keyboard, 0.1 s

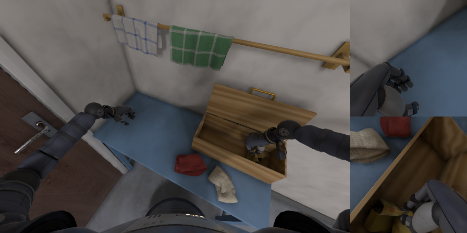R 391 638 269, 32 94 -13, -84 34 42, 0, tips 15 33 124, 22 46 124, 5 46 125, -13 47 122, -28 49 109. L -261 617 450, 10 99 0, -45 5 -89, 30, tips 15 -24 124, 21 -69 125, 4 -69 125, -13 -70 122, -28 -71 109. Base. Head 0 52. Camera 719, 0 79 61, 100 0 0

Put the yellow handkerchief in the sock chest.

R> a5 f5 w2 l1
